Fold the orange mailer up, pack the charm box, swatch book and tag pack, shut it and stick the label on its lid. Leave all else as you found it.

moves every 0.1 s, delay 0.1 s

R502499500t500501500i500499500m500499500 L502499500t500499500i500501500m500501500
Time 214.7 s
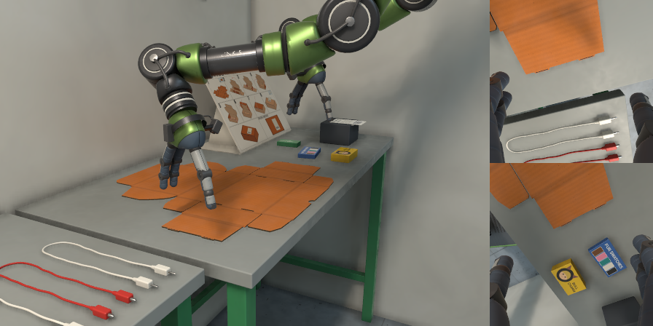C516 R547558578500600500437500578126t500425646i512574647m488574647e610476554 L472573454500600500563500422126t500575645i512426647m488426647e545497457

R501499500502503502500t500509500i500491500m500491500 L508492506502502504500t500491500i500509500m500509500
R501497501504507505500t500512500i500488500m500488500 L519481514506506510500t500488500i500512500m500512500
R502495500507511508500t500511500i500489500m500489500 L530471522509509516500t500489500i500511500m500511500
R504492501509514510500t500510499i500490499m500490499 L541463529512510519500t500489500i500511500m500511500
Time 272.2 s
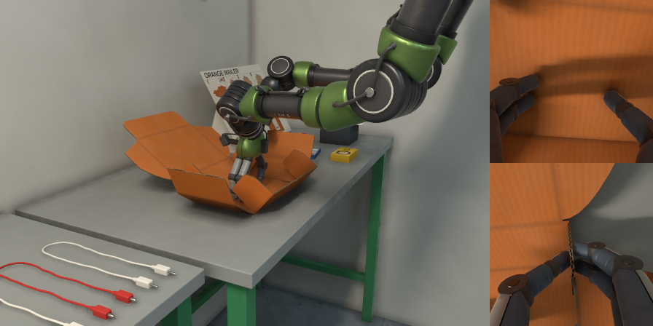C516 R500580556464591522552500585000t500493645i512507646m488508647e604523526 L502593512494600503553500585073t500545645i512457646m488452645e557524437

R529508482515500524500
R527512484510500516500
R522517487505500507500
R517522490499500499500
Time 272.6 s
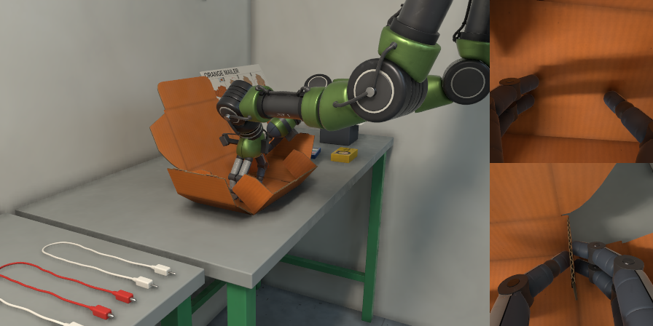C516 R508581551442573536553500585000t500493644i512507646m488508647e627529515 L502593512494600503553500585073t500545645i512457646m488452645e557524437

R511526493494500489500
R506528497490500483500
R501524500491500485500t500518491m500481490
Rt500518491m500483492
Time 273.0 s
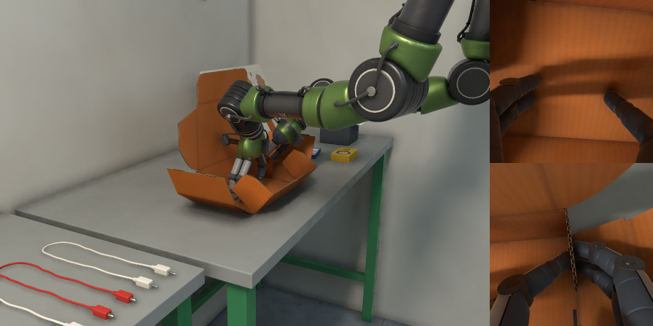C516 R512585548448579532553500585000t500495643i512508646m488509647e629529514 L502593512493600504553501585073t500545645i512457646m488452645e557524437

hold
hold
hold
hold
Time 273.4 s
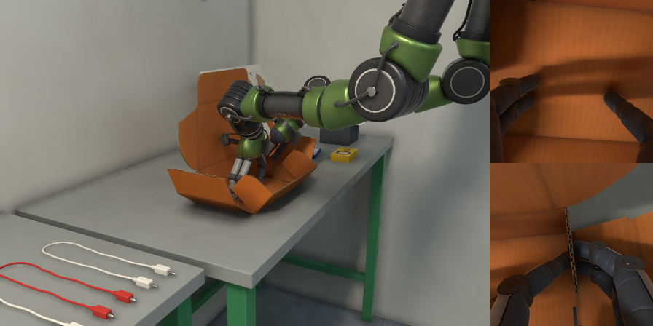C516 R512586548451582530553500585000t500495643i512508646m488509646e626529515 L502593512493600504553501585073t500545645i512457646m488452645e557524437

L503494495t500497501i500504500m500507502
L506471494t500490500i500509500m500512501
L511449493500499502500t500482498i500514499m500517500
L517435493503497504500t500478496i500518498m500519498
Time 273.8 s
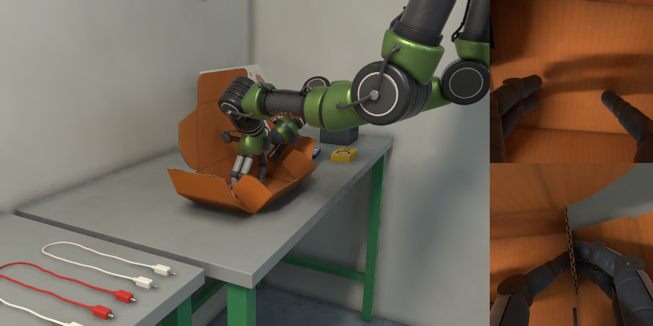C516 R511587549452583530553500585000t500495643i512508646m488509646e627529515 L503589511493600502553502585062t500539645i512462646m488460646e559525436

Rt500517492i500484494m500484493 L530439487509493506500t500479495i500518497m500518497
L533452486511491507500t500506502i500496501m500497501
L524472489509493505500
hold
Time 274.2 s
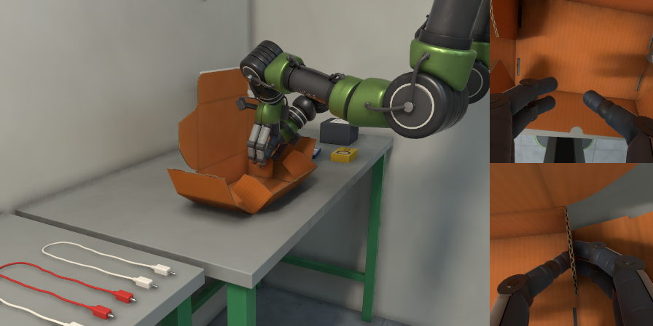C516 R512587548452583530553500585000t500495643i512508646m488509646e626529515 L512570507486598511547497588035t500525643i512474645m488473645e569528427

L503497499
hold
hold
R499501501500500500500
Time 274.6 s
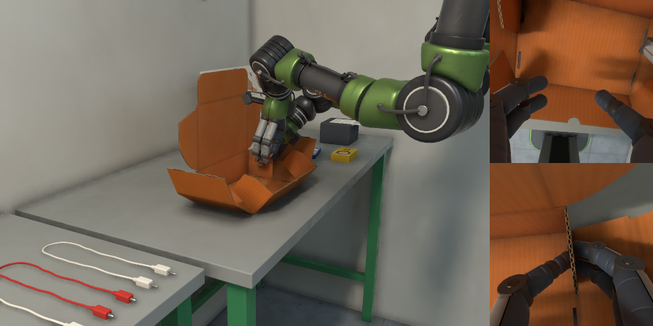C516 R512587548452583530553500585000t500495643i512508646m488509646e626529515 L513568506484598513545495589052t500535645i512466647m488466646e573529423

hold
hold
hold
hold
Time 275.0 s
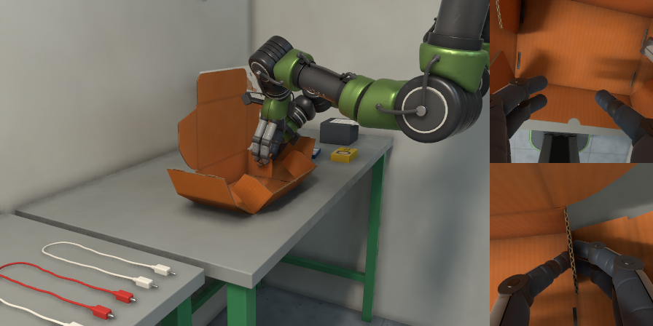C516 R511586549452583530553500585000t500494644i512508646m488509647e627529515 L513569507485598513545495589052t500535645i512466647m488466646e573529423

R501502500
R501503500 L502499499
R502508500499500499500 L522497494507495505500
R503515499498500498500 L547493486516488511500
R504517499 L565500482521484514500
